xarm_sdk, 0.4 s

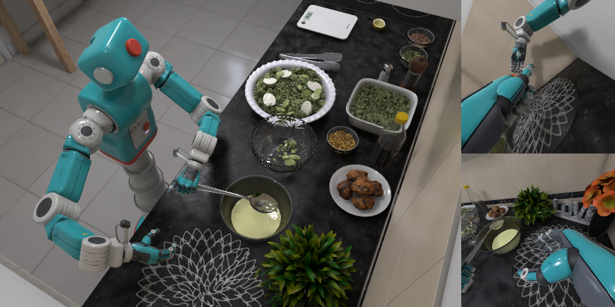R 385 -286 1100, 0 87 -50, 97 -13 -23, 41, tips 10 6 82, 14 56 82, 3 56 82, -8 56 81, -18 58 72. L 321 -145 1017, -6 -55 -83, -22 82 -53, 0, tips 36 -66 51, 15 -31 37, 3 -30 35, -8 -28 32, -19 -28 31. Camera 719 -502 1936, -31 49 -82, 88 48 -4
right.set_servo_cartesian([385.0, -285.7, 1100.3, -155.7, -56.6, 61.5])
right.set_gripper_position(549)
right.move_thumb(9.9, 5.6, 82.0)
right.move_index(13.8, 56.3, 82.3)
right.move_middle(2.7, 56.4, 82.4)
right.move_ring(-8.3, 56.2, 80.6)
right.move_little(-17.9, 58.1, 72.3)
left.set_servo_cartesian([321.3, -145.5, 1017.4, -147.6, -9.7, -170.9])
left.set_gripper_position(0)
left.move_thumb(35.7, -66.3, 51.5)
left.move_index(15.2, -31.3, 37.4)
left.move_middle(3.2, -30.0, 35.3)
left.move_ring(-8.5, -28.2, 31.5)
left.move_little(-19.5, -27.8, 30.9)

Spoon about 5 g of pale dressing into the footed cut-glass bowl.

right.set_servo_cartesian([384.8, -285.7, 1100.3, -155.7, -56.6, 61.6])
right.set_gripper_position(553)
right.move_thumb(9.9, 5.1, 81.8)
right.move_index(14.1, 55.5, 82.7)
right.move_ring(-8.1, 56.1, 80.6)
left.set_servo_cartesian([322.7, -144.3, 1030.0, -147.3, -14.2, -171.0])
left.move_thumb(35.6, -66.4, 51.4)
left.move_index(15.4, -33.9, 36.2)
left.move_middle(3.2, -32.7, 34.2)
left.move_ring(-8.6, -30.9, 30.1)
left.move_little(-19.7, -29.4, 29.6)
